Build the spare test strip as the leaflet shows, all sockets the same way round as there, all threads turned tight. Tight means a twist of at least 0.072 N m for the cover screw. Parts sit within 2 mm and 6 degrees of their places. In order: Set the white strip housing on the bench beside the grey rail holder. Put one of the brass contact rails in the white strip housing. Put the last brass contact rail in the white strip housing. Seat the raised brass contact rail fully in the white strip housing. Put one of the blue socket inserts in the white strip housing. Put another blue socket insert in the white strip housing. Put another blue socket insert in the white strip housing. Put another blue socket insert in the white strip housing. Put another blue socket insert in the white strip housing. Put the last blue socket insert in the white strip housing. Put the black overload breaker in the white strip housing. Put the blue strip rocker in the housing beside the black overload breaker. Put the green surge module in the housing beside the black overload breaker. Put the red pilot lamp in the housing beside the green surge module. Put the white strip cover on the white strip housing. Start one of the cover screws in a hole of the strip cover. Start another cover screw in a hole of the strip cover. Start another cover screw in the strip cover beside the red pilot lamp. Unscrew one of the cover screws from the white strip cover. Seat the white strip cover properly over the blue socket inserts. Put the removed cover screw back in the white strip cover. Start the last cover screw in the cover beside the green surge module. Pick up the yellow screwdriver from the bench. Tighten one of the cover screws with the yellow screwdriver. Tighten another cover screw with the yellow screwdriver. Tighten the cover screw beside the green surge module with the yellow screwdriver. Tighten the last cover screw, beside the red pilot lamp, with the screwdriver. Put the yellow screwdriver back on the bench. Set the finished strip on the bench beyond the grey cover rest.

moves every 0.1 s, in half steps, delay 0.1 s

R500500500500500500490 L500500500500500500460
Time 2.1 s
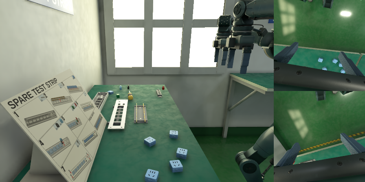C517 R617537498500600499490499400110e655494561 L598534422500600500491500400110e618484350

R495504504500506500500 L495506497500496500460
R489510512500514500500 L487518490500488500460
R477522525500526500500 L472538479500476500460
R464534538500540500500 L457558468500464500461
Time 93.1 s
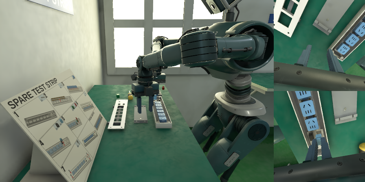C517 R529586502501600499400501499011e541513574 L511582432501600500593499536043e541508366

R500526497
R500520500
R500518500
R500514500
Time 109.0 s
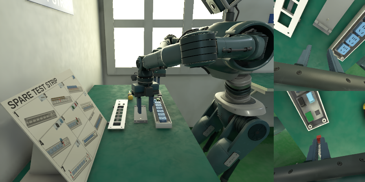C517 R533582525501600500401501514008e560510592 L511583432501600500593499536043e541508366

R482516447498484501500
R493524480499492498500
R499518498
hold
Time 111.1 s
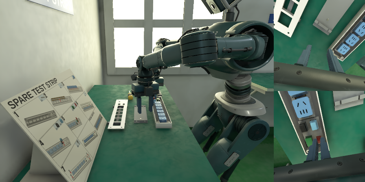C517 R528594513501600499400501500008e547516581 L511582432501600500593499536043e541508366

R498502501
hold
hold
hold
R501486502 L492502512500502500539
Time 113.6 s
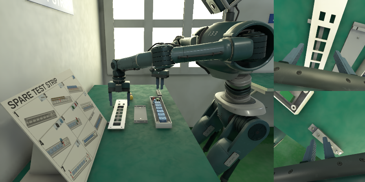C517 R541588544501600499416501554020e583512602 L478592473500600500600500501082e526519418

L502534499
L500524500
L500512500
hold
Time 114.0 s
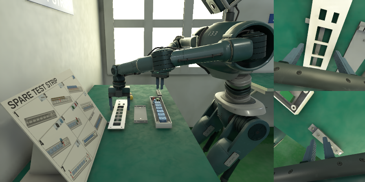C517 R541588544501600499416501554020e583512602 L479598473500600500600500501082e527522419

hold
L500500500500500500460
L500500500500500500460
L500500500500500500460
L500500500500500500460
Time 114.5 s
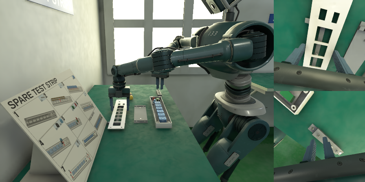C517 R541588544501600499416501554020e583512602 L479598473500600500600500501072e527523419

L500500500500500500490
L500500500500500500490
L500500500500500500490
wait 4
L500486500
L503470500
L520454502
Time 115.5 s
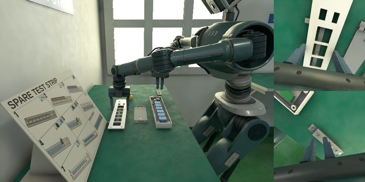C517 R541588544501600499416501554020e583512602 L479598473500600500600500501071e527522419

L546448505
L580462511
L607486515
L618500516e500482469
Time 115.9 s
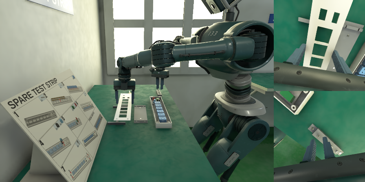C517 R541588544501600499416501554020e583512602 L488588475499600500600501501071e526516411

L621502516
L621502516
L617502514
L603504513
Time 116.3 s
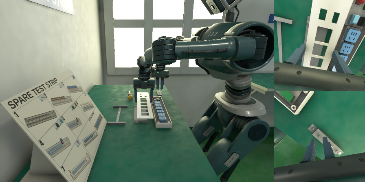C517 R541588544501600499416501554020e583512602 L514588478499600500600501501071e526513406

L580506511
L546514508
L518522503
L503516500
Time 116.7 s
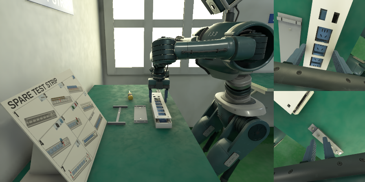C517 R541588544501600499416501554020e583512602 L531589481500600500600500501071e526513408

hold
hold
hold
L498502501
L498506501
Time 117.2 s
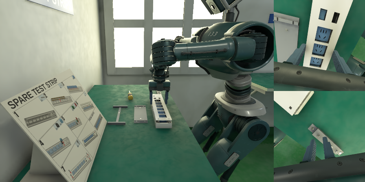C517 R541588544501600499416501554020e583512602 L532591481500600501600500501071e526515408

L500508500
L500508500
L500508500
L500506500
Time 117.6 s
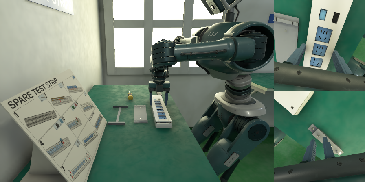C517 R541588544501600499416501554020e583512602 L531593481500600501600500501071e526516409

L500504500
hold
hold
hold
R500506497
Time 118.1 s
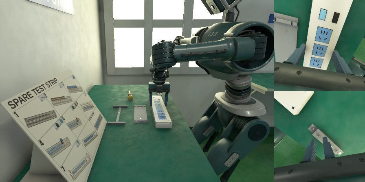C517 R541588544501600499416501554020e583512602 L531594481500600501600500501071e526516409

R500514497
R500526497
R502532496 L500502497
R500528497 L500504497
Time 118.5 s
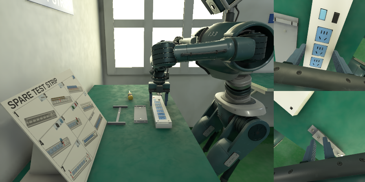C517 R541592544501600499416501554020e582513602 L531594481500600501600500501071e526516409

R499520498e490498498 L502504499
hold
R500502500
hold
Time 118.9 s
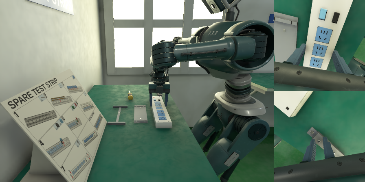C517 R541595544501600499416501554020e580514601 L532594481500600500600500501071e526516409

R500500500500500500480 L500502500500500500510
L500502500500500500509
hold
hold
hold
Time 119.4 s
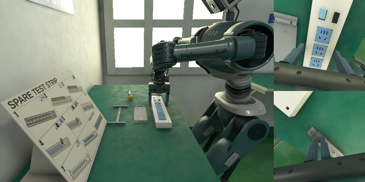C517 R541595544501600499416501554008e580514601 L532595480500600500600500501080e526516409

hold
R500486500 L500486500
R500468497500498500500 L500470497
R499450483500486500500 L501450483500496500500
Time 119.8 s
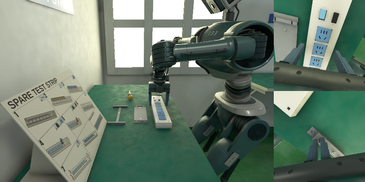C517 R541593543501600499416501554008e580513601 L532593481500600501600500501080e526516409

R496442464500472500500 L502440462500490500500
R491460434502446499500 L499454425500480500500
R487484407502424499500e393494454 L498480392500470500500
R484498388500412500500e376492434 L498496376500468500500
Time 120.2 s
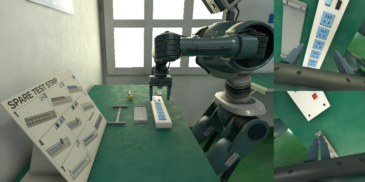C517 R540584533501600500404501526008e574511599 L532582469500600501599500512080e527509398

R483500381499406498500e377494416 L498500374499468498500
R484500382499404498500 L499500375499466498500
R483500381499404498500 L499502375499466498500
R485500379499404498500 L499502375500466500500
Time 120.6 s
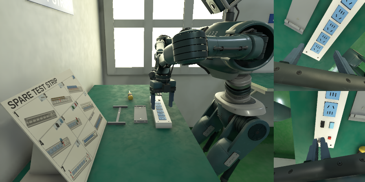C517 R536584508502600500409502458008e548510582 L531582441500600501593500537080e537507372

R483500378497404500500 L498500374500466500500e598494399
R485500379497404500500 L499500375499468498500e601492415
R483500381498404501500 L499500375499468498500
R483500381498404501500 L499500375498466501500
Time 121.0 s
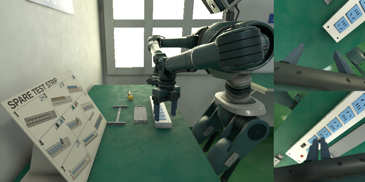C517 R532584481502600500460501408008e531511557 L531582414500600501581499558080e558507350

R485500379497402500500 L499500375498466501500
R485498379499402498500 L499500375499466498500
R483498384498404501500 L497500379499468498500
R484500388498408501500 L498500389500472500500
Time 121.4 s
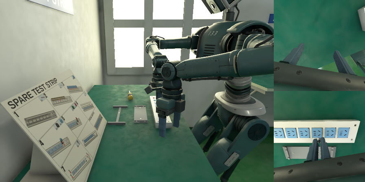C517 R529584455502600500531500405008e526512531 L531582387500600500564500577080e582509338

R487500398498418501500 L499500409498476501500
R489502415497432500500 L500500435498482501500
R488506437497448500500 L499500459499488498500
R492516465498470501500 L499500480
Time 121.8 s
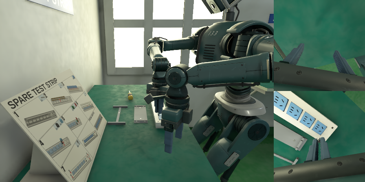C517 R526584435502600500577498437008e528514509 L531582369500600500550500586080e596510336

R497524487498488501500
R499518498500496500500
hold
hold
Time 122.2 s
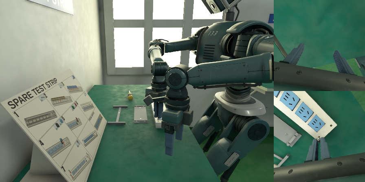C517 R525588432502600499583498445008e529517504 L531582367501600500549500587080e597510336

hold
R500502500
R500504500500502500500
R500510500
R501512502
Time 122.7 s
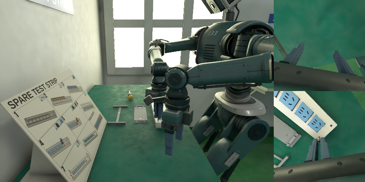C517 R525588432502600499583498444008e529517504 L531582367501600500549500587080e597510336

hold
R500502500
hold
hold
R500506500
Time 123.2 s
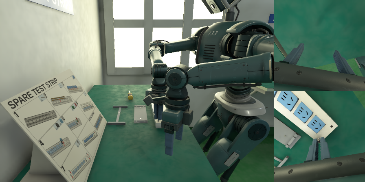C517 R526590432502600499583498444008e529518504 L531582367501600500549500587080e597510336

R500512500
R500514500
R500518500502508499500
R500518500500550500500
R500518500498594501500
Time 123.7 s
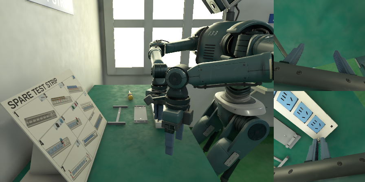C517 R526590432502600500582498442008e530518504 L531582367500600500549500587080e597510336

R500518500497614500500
R500518500497618500500
R501518502497622500500
R500508500497620500500
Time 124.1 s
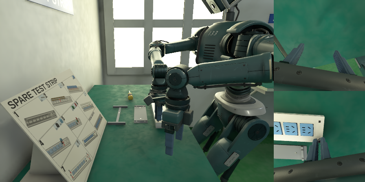C517 R526591431501600498518498402008e530519504 L531582367501600500549500587080e597510336

R501500504502620499500
R503498500500618500500
R502500499498618501500
R500500497497618503500
